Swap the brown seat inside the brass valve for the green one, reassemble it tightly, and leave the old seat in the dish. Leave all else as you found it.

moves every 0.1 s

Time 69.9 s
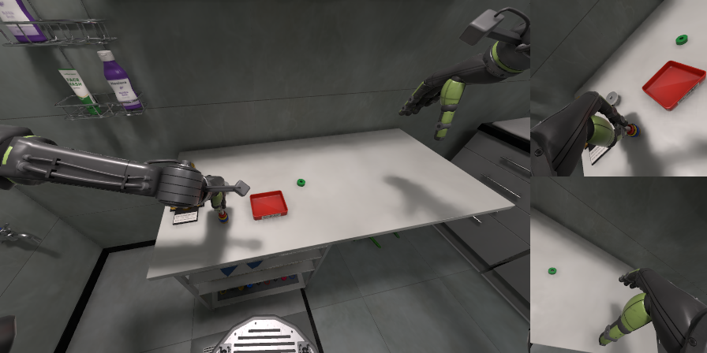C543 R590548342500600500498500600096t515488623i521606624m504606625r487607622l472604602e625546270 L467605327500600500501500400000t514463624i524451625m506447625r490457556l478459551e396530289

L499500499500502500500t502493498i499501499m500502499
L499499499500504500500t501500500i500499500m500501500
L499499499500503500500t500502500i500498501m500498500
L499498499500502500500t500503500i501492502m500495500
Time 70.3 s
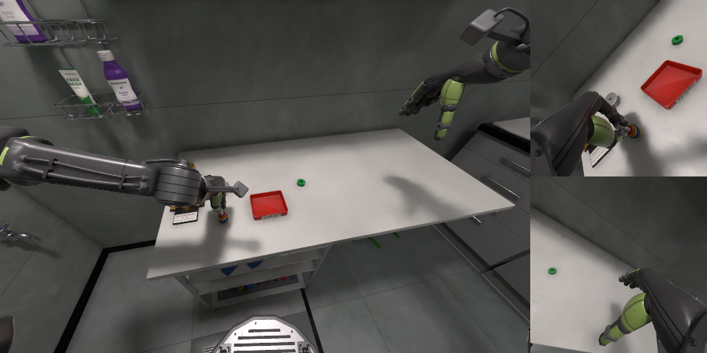C543 R590548342500600500498500600096t515488623i521606624m504606625r487607622l472604602e625546270 L467605327500600500497500400002t514466625i523451625m506447625r490457556l478459551e395530288

L499493500t501509500i500485501m500488500r500501502l500501502
L498488500t501521500i499468498m500474500r500504503l501503503
L493490501t501524500i500469498m500475500r500501505l500502505
L486494504t500516499i500479498m500482500r500501503e490498489
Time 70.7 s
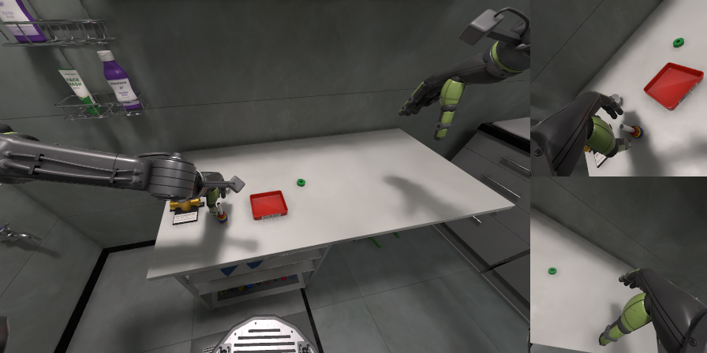C543 R590548342500600500498500600096t515488623i521606624m504606625r487607622l472604602e625546270 L465602328500600500496500400053t515487625i523418625m506420625r490459560l478461555e394529286

L474495509500499500500i500493500r500499505l500500502e482501482
L464494512m501498500l501500502e476505475
L458493515501498500500i500501500r500499503e474508472
L456493515r500500502l501500502e477508472
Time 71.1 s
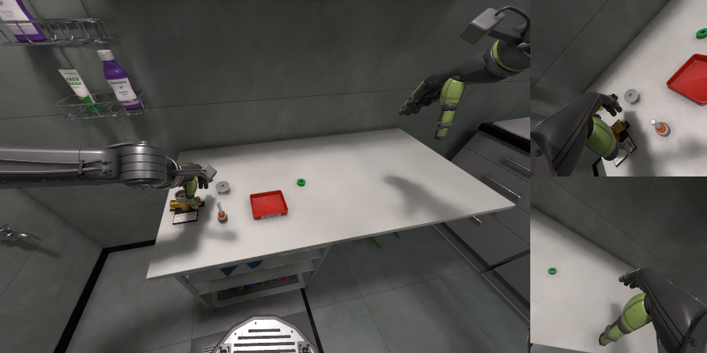C543 R590547342500600500498500600096t515488623i521606624m504606625r487607622l472604602e625546270 L450599334500600500498500400059t515490624i523416625m507416625r490459564l479461557e384531276

L458495515500498500500l500500502e478511474
L461499514e482516479
L471509510500499500500r500501501e487519487
L481516506500499500500l500500501
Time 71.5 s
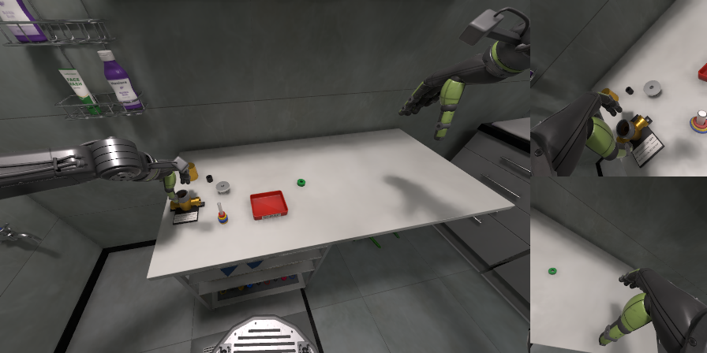C543 R590547342500600500498500600096t515488623i521606624m504606625r487607622l472604602e625546270 L435602339500600500500500400059t515491624i523416625m507416625r490459565l478461559e377537267

L490518503
L497514501501499500500
L500508499
hold
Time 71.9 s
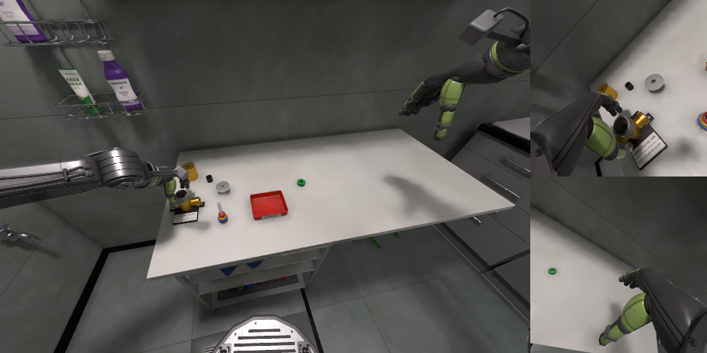C543 R590548342500600500498500600096t515488623i521606624m504606625r487607622l472604602e625546270 L433607340500600500501500400059t515491624i523416625m507416625r490460566l478461560e376541267

hold
hold
L500500500t500493500i500506500m500506500
L501501500t500487500i500512500m500512500
Lt500488500i500512500m500512500
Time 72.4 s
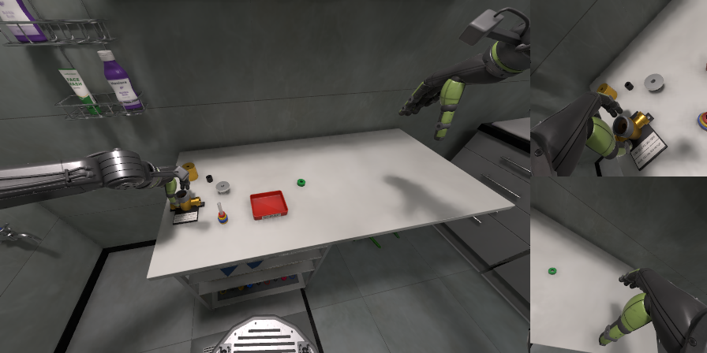C543 R590548342500600500498500600096t515488623i521606624m504606625r487607622l472604602e625546270 L433607340500600500501500400048t515485624i524422625m507422625r490460566l478461560e376541268

L500500499t500490500i500512500m500512500
Lt500491500i500504500m500505500
Lt500501500i500499500m499500500
Lt501497499i500501499m500501499r500500499l501499499
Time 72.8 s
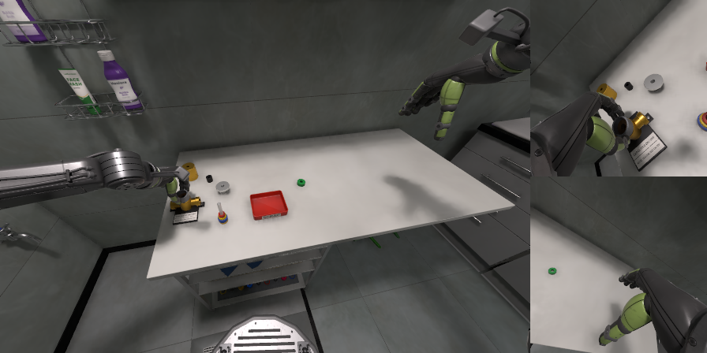C543 R590548342500600500498500600096t515488623i521606624m504606625r487607622l472604602e625546270 L434608340500600500501500400035t515479625i524429625m507429626r490460566l478461560e376541268

Lt501493498i499504499m500504498r500500497l501500497
L500497499t501490498i499505499m500505498l501500497
L500494499r500500497l501500497
L499490499t501490498i500506499m500506499r500500497l501500497
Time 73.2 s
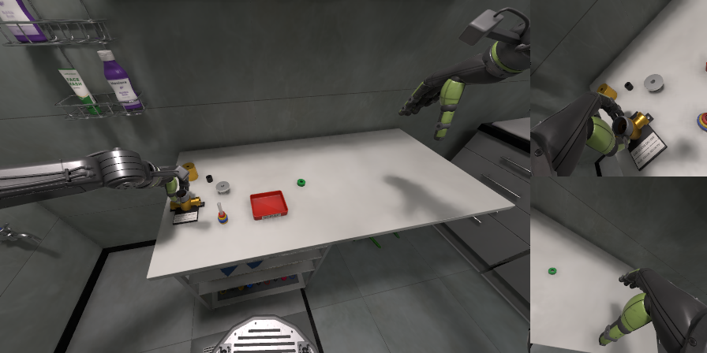C543 R590548342500600500498500600096t515488623i521606624m504606625r487607622l472604602e625546270 L434607340500600500501500400033t515478624i523429625m506430625r490460563l479461557e376541268

L499487499r500500497
L500487499t500490498r500500497l500500498
L501489500
L503494505r500499497l500499498
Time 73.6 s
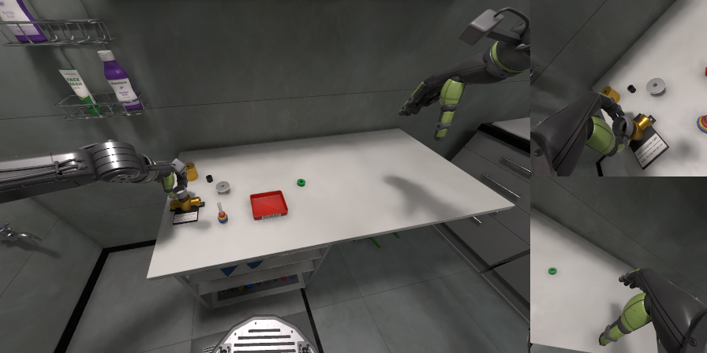C543 R590547342500600500498500600096t515488623i521606624m504606625r487607622l472604602e625546270 L434602340500600500501500400033t515478624i524430625m507430625r491460559l479461554e376539267

L507498512
L513502523
L517504532r499499499l500499499e523492532
L520507537e528493535
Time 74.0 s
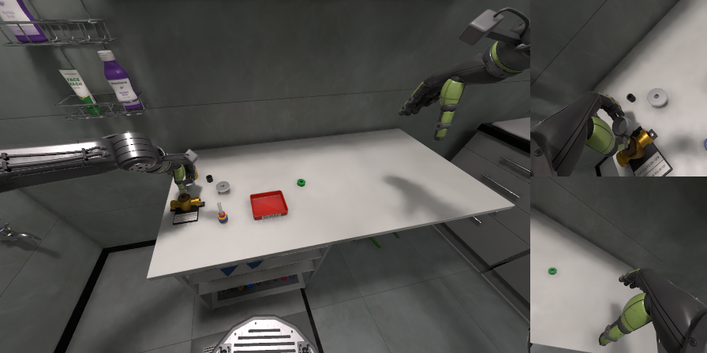C543 R590547342500600500498500600096t515488623i521606624m504606625r487607622l472604602e625546270 L439603350500600500501500400033t515478624i524430625m507430625r490459557l479460552e382537276

L522508539
L522510539t501490498r500499499l500499499
L522510540
L522513540
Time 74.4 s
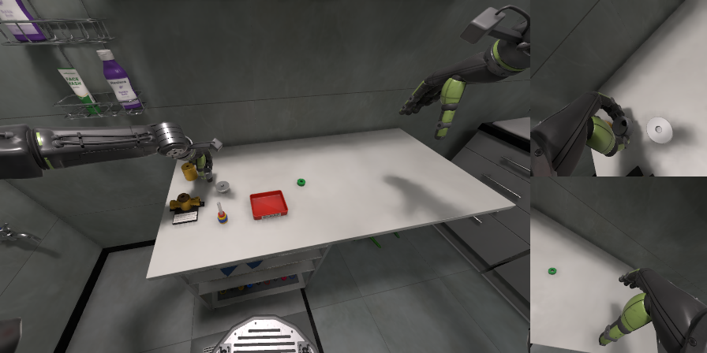C543 R590547342500600500498500600096t515488623i521606624m504606625r487607622l472604602e625546270 L448607368500600499501499400033t515478624i524430625m507430625r490458556l478458551e396538291

L520515537e535511528
L517517532
L513518525
L508516515
